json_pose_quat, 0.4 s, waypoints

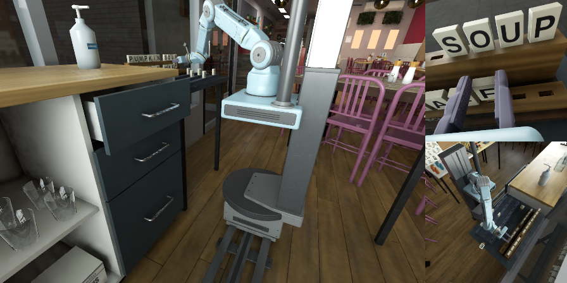R 738 -299 898, 98 0 -20, 1 -100 2, 31. Base. Camera -127 988 982, 37 -83 -42, -91 -42 3
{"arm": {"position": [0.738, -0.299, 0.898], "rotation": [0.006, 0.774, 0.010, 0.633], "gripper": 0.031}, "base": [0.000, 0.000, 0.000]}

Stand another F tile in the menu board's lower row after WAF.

{"arm": {"position": [0.737, -0.299, 0.893], "gripper": 0.021}}
